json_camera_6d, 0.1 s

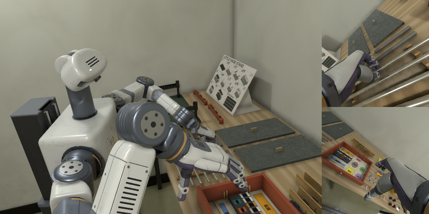R 98 165 542, 17 88 45, 96 -26 15, 96, tips 15 -12 123, 21 106 124, 4 106 125, -13 107 122, -28 104 102. L 227 207 1267, 11 90 43, -98 18 -12, 8, tips 15 -36 124, 24 -58 126, 6 -59 125, -10 -40 63, -21 -39 57. Base. Camera 1572, -11 -90 -42
{"right": {"position": [0.098, 0.165, 0.542], "rotation": [-0.242, -0.401, 0.883, 0.956, -0.256, 0.146], "gripper": 0.096, "thumb": [0.015, -0.012, 0.123], "index": [0.021, 0.106, 0.124], "middle": [0.004, 0.106, 0.125], "ring": [-0.013, 0.107, 0.122], "little": [-0.028, 0.104, 0.102]}, "left": {"position": [0.227, 0.207, 1.267], "rotation": [0.185, 0.403, -0.896, -0.977, 0.175, -0.122], "gripper": 0.008, "thumb": [0.015, -0.036, 0.124], "index": [0.024, -0.058, 0.126], "middle": [0.006, -0.059, 0.125], "ring": [-0.010, -0.040, 0.063], "little": [-0.021, -0.039, 0.057]}, "base": [0.000, 0.000, 0.000]}

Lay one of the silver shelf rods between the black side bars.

{"right": {"position": [0.098, 0.165, 0.542], "rotation": [-0.242, -0.402, 0.883, 0.956, -0.256, 0.146], "gripper": 0.096, "thumb": [0.015, -0.012, 0.123], "index": [0.021, 0.106, 0.124], "middle": [0.004, 0.106, 0.125], "ring": [-0.013, 0.107, 0.122], "little": [-0.028, 0.104, 0.102]}, "left": {"position": [0.225, 0.192, 1.261], "rotation": [0.185, 0.403, -0.896, -0.977, 0.176, -0.122], "gripper": 0.000, "thumb": [0.016, -0.047, 0.121], "index": [0.023, -0.052, 0.123], "middle": [0.006, -0.053, 0.122], "ring": [-0.010, -0.040, 0.060], "little": [-0.021, -0.040, 0.055]}, "base": [0.000, 0.000, 0.000]}
